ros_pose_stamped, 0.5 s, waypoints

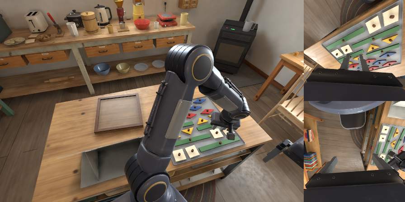R 377 1 398, 0 0 -100, 0 100 0, 110. L 495 272 185, 17 18 -97, -71 70 0, 27. Base. Head 62 46. Camera 11 70 803, 33 61 -72, 88 -47 0
right_pose: {position: {x: 0.3773, y: 0.0015, z: 0.3983}, orientation: {x: 0.000, y: -1.000, z: 0.000, w: 0.000}}
right_gripper: {position: 0.1100}
left_pose: {position: {x: 0.4950, y: 0.2718, z: 0.1851}, orientation: {x: -0.384, y: 0.915, z: 0.050, w: 0.114}}
left_gripper: {position: 0.0266}
base: {forward: 0.0000, left: 0.0000, turn_left: 0.000}
head: {pan: 1.077, tilt: 0.802}

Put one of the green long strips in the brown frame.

right_pose: {position: {x: 0.3773, y: 0.0010, z: 0.3983}, orientation: {x: 0.000, y: -1.000, z: 0.000, w: 0.000}}
left_pose: {position: {x: 0.5627, y: 0.2445, z: 0.0648}, orientation: {x: -0.521, y: 0.833, z: 0.099, w: 0.155}}
base: {forward: -0.0001, left: 0.0001, turn_left: 0.000}
